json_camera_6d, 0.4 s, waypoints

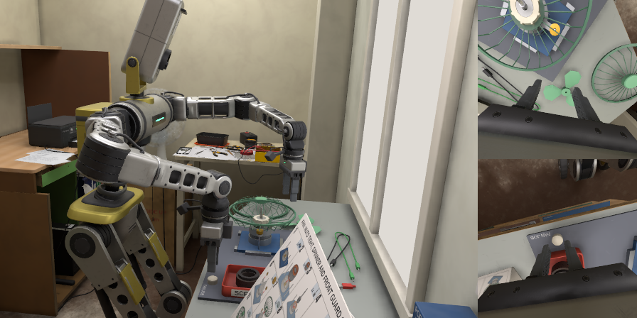R -65 262 1057, -5 97 25, 11 -24 96, 28. L 165 114 1369, -5 97 24, -23 -25 94, 61. Base. Camera 579, 4 -97 -25
{"right": {"position": [-0.065, 0.262, 1.057], "rotation": [-0.993, -0.072, 0.092, 0.107, -0.241, 0.965], "gripper": 0.028}, "left": {"position": [0.165, 0.114, 1.369], "rotation": [-0.972, 0.012, -0.233, -0.228, -0.249, 0.941], "gripper": 0.061}, "base": [0.000, 0.000, 0.000]}

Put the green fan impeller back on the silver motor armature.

{"right": {"position": [-0.065, 0.262, 1.057], "rotation": [-0.993, -0.072, 0.092, 0.107, -0.241, 0.965], "gripper": 0.028}, "left": {"position": [0.215, 0.162, 1.443], "rotation": [-0.845, 0.097, -0.527, -0.534, -0.234, 0.813], "gripper": 0.061}, "base": [0.000, 0.000, 0.000]}
